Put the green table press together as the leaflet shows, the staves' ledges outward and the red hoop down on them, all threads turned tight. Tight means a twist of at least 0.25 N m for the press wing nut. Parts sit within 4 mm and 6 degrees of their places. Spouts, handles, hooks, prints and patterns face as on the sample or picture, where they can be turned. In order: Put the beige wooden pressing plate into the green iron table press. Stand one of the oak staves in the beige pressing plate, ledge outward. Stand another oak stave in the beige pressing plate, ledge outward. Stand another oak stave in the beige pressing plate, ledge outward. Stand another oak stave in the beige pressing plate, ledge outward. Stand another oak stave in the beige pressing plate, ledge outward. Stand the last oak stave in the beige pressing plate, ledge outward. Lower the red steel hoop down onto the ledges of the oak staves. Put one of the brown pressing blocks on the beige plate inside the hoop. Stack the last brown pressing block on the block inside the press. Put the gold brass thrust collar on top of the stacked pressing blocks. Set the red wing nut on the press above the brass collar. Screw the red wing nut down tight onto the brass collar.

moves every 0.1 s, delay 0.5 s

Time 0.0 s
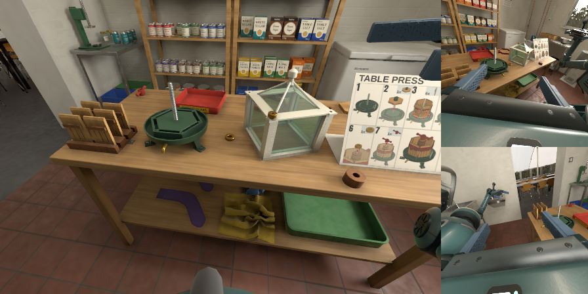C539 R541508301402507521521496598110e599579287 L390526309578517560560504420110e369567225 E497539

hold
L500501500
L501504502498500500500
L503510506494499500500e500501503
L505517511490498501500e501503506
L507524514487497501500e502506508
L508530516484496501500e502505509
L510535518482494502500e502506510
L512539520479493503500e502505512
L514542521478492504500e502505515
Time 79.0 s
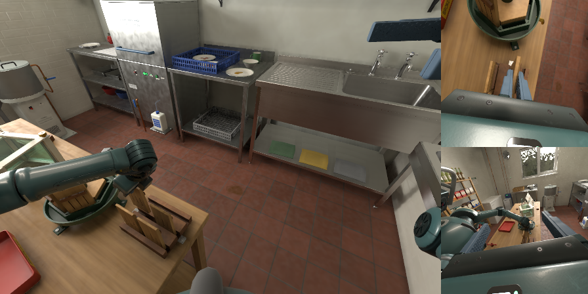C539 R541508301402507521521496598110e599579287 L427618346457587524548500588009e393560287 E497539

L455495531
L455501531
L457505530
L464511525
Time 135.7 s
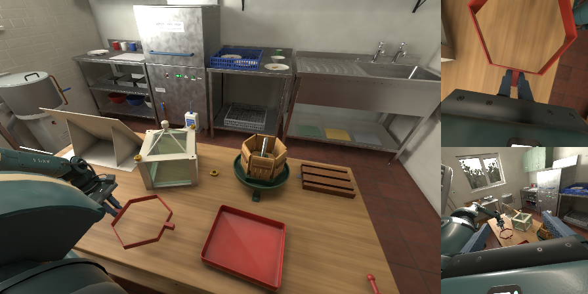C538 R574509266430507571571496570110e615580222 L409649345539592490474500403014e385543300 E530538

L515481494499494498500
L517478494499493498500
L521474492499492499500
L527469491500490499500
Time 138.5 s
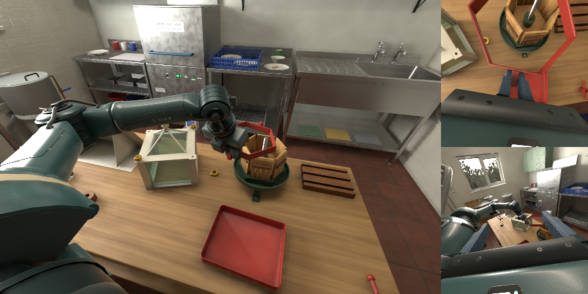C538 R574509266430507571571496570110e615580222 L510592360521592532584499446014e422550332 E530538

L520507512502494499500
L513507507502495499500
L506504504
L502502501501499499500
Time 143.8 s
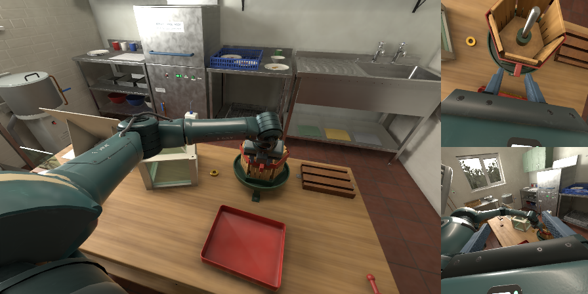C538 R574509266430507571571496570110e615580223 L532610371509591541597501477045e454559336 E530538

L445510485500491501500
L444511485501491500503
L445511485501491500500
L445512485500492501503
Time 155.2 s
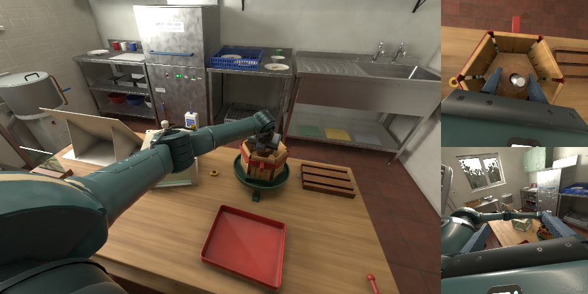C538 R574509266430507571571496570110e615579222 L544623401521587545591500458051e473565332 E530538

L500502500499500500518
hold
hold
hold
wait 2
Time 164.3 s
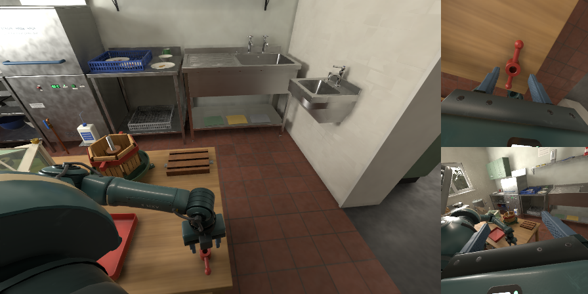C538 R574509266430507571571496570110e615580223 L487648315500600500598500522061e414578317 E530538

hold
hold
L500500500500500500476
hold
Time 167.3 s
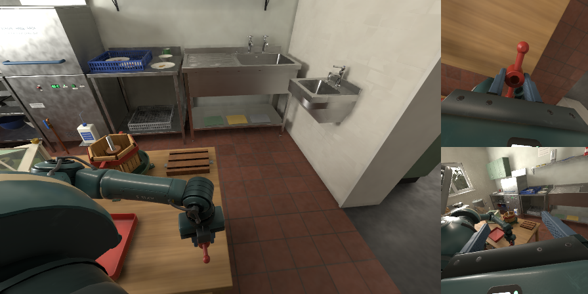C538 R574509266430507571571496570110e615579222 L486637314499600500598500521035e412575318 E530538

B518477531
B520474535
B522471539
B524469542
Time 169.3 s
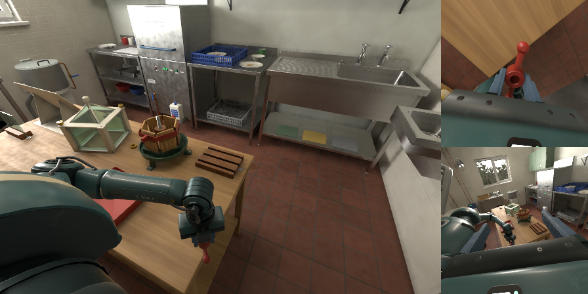C538 R574509266430507571571496570110e615579223 L486637315499600501598500521035e412575318 E530538

B520474535
B517477531
B515481526
B512484522
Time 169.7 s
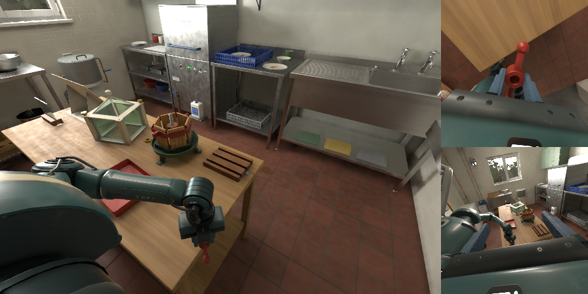C538 R574509266430507571571496570110e615579223 L486637314499600501598500521035e412575318 E530538

B510487518
B507490513
B505493508
B502497504
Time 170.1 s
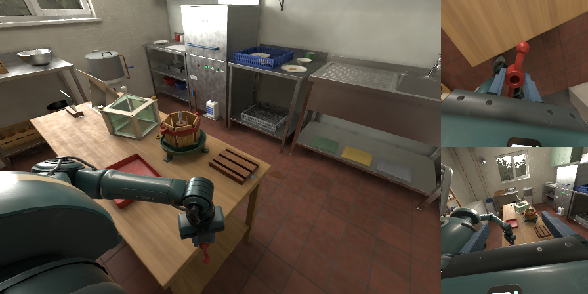C538 R574509266430507571571496570110e615579222 L486637314499600500598501521035e412575318 E530538

B505498501
B513495500
B524490499
B534486499
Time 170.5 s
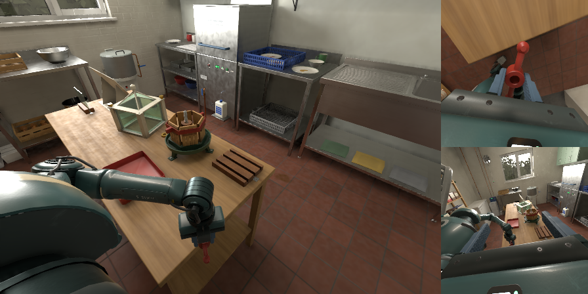C538 R574509266430507571571496570110e615579222 L486637314499600500598501521035e412575318 E530538

B543483499
B550480499
B556477499
B561475499
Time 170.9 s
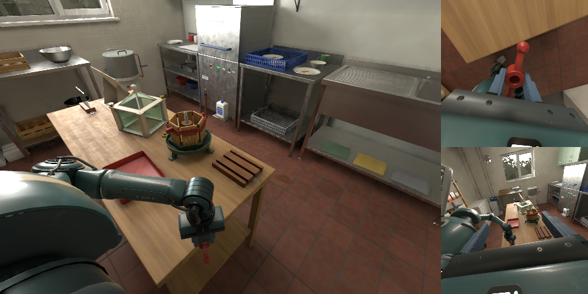C538 R574508266430507571571496570110e616580223 L487637315500600501598500521035e413575319 E530538

B563474499
B564474498
B564475498
B561476498
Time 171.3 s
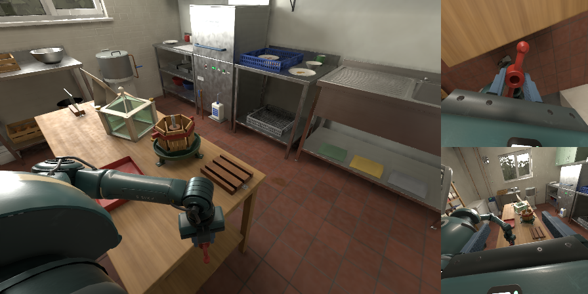C538 R574508266430507571571496570110e615580223 L487637314500600501598500521035e413575318 E530538

B557477499
B551479499
B545482499
B536486499
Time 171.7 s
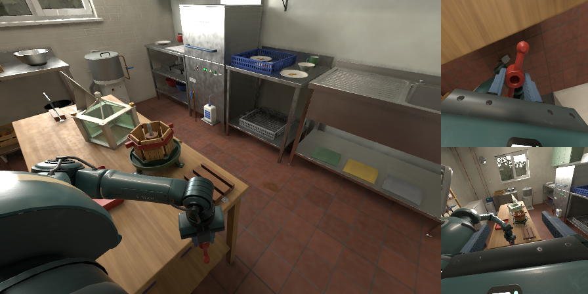C538 R574509266430507571571496570110e615579222 L486637314499600500598500521035e412575318 E530538

B526489499
L499499499500500499500 B516493500
B507497500
B507498501
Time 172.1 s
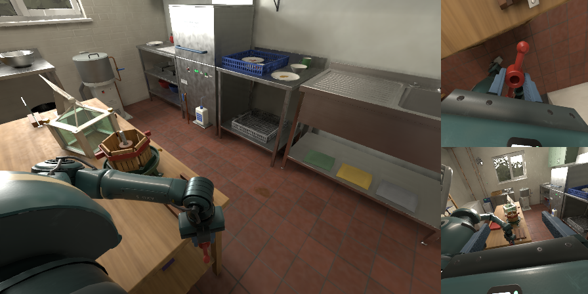C538 R574509266430507571571496570110e615579222 L486637314499600500598501521035e412575318 E530538

B515495503
B527490506
B539486508
B548483509
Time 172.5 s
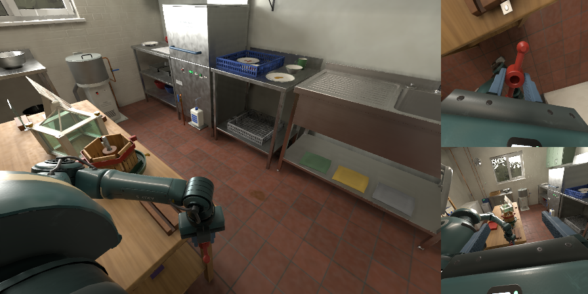C538 R574509266430507571571496570110e615579222 L486637314500600500598500521035e412575318 E530538

B555481510
B560479511
B563477512
B564477513
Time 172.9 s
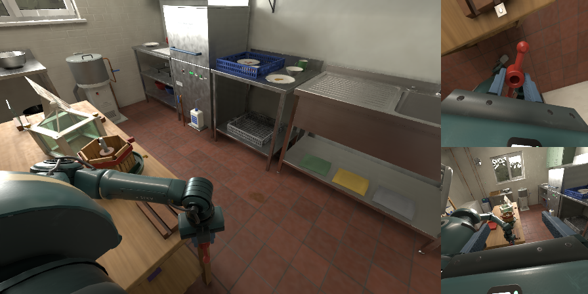C538 R574508266430507571571496570110e616580223 L487637315500600500598500521035e413575318 E530538

B564478513
B561479512
B555480510
B548483509
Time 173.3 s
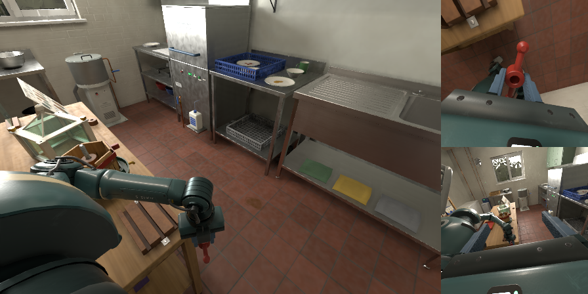C538 R574509266430507571571496570110e615580223 L487637314500600500598500521035e412575318 E530538

B540486508
B530489506
B520493504
B509497502
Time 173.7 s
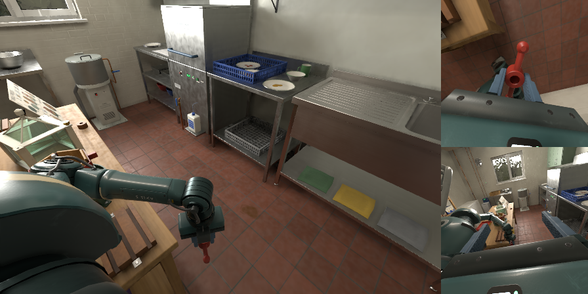C538 R574509266430507571571496570110e615579222 L486637314500600500598500521035e412575318 E530538

hold
hold
hold
hold
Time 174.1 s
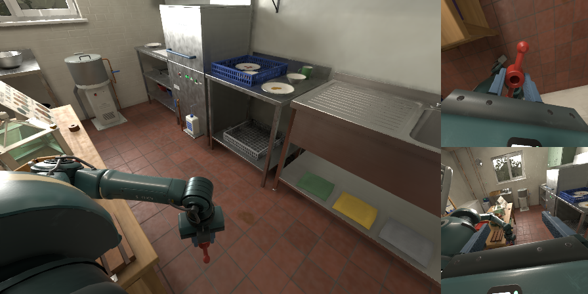C538 R574509266430507571571496570110e615579222 L486637314500600500598500521035e412575317 E530538

hold
hold
hold
B503499504
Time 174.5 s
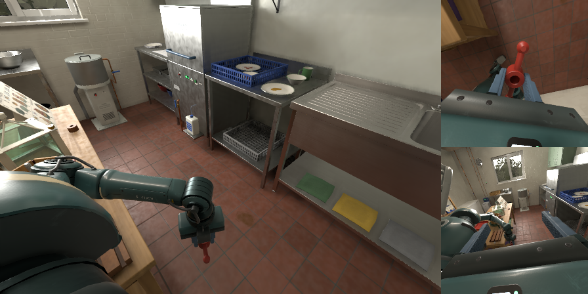C538 R574509266430507571571496570110e615580223 L487637314500600500598500521035e412575318 E530538

B508496513
B516493524
B523491534
B530489544
B535487553
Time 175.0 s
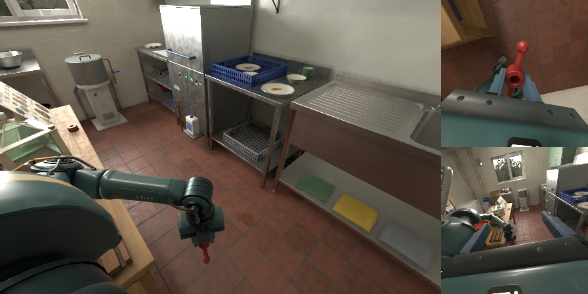C538 R574509266430507571571496570110e615579222 L486637314500600500598500521035e412575318 E530538

B540485561
B545483567
B549482573
B552482577
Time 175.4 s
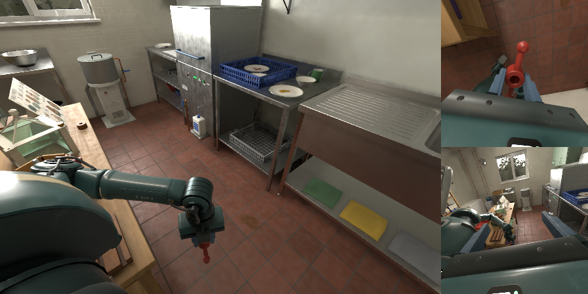C538 R574509266430507571571496570110e615580223 L487637315500600500598500521035e412575318 E530538

B554481581
B556481583
B556481583
B555481582
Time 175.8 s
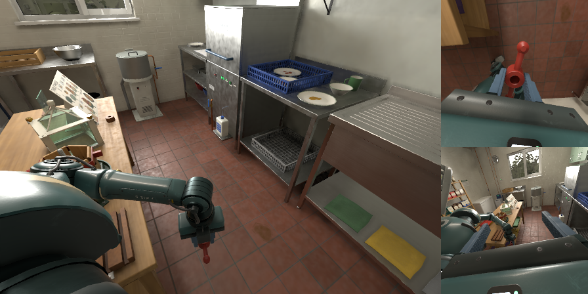C538 R574509266430507571571496570110e615580223 L487637315500600500598500521035e412575318 E530538

B553481579
B551482575
B548483571
B543484565
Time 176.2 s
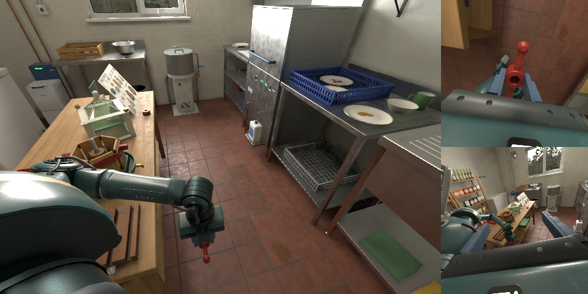C538 R574509266430507571571496570110e615579223 L486637314500600500598500521035e412575318 E530538

B538486558
B532488549
B526490539
B519492530
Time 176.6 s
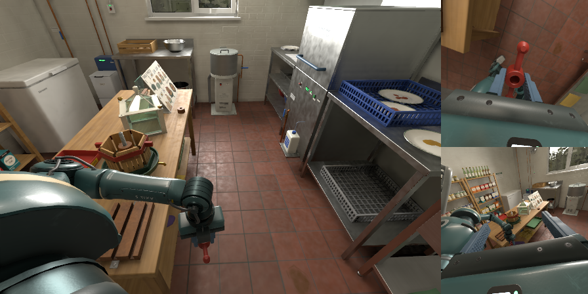C538 R574509266430507571571496570110e615579223 L486637314500600500598500521035e412575318 E530538

B513494520
B506497510
B504498506
B508497511
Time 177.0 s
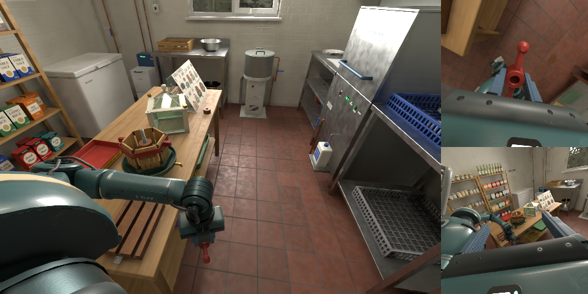C538 R574509266430507571571496570110e615579222 L486637314500600500598500521035e412575318 E530538

B517494522
B527491534
B534488544
B541486554
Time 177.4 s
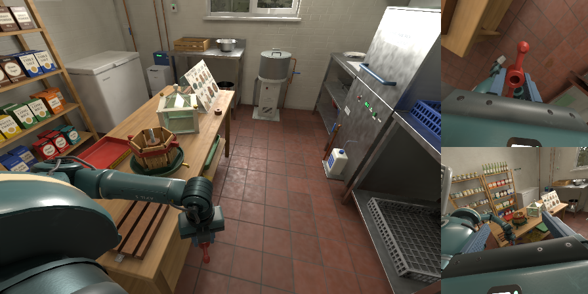C538 R574509266430507571571496570110e615579222 L486637314500600500598500521035e412575318 E530538

B547484562
B552483568
B556482573
B560481578
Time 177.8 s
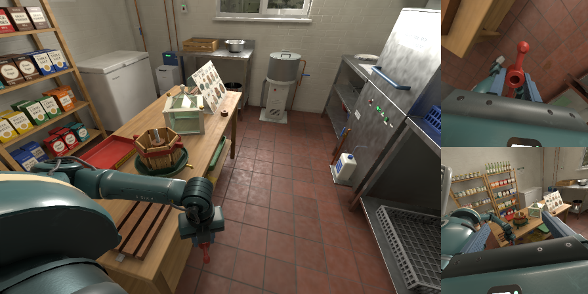C538 R574509266430507571571496570110e615580223 L487637315500600500598500521035e412575318 E530538

B562480581
B563480582
B563481582
B563481582
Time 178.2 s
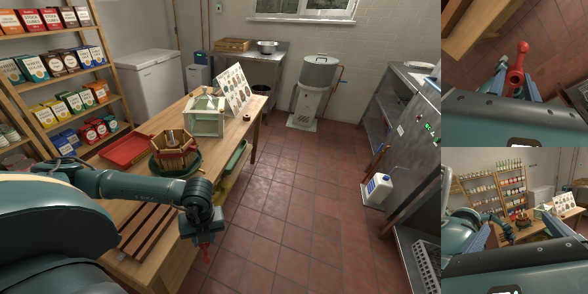C538 R574509266430507571571496570110e615580223 L486637314500600500598500521035e412575318 E530538

B561481579
B557482575
B552484568
B547485562
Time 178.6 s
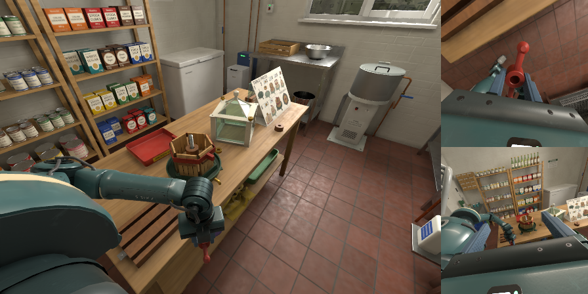C538 R574509266430507571571496570110e615579223 L486637314500600500598500521035e412575318 E530538

B541486555
B534488546
B527490535
B519493525
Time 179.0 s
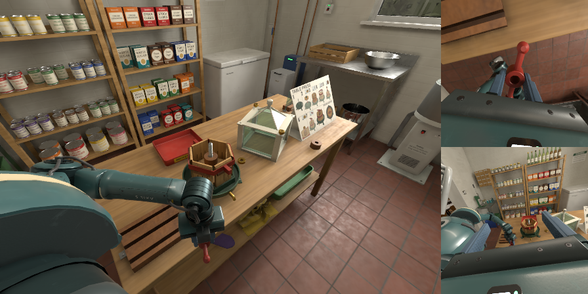C538 R574509266430507571571496570110e615579222 L486637314500600500598500521035e412575318 E530538

B511496515
B504498507
B502497507
B504493516
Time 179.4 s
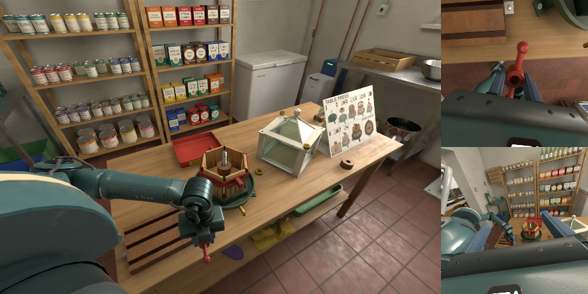C538 R574509266430507571571496570110e615579222 L486637314500600500598500521035e412575318 E530538

B509488528
B513483538
B516480547
B518477556
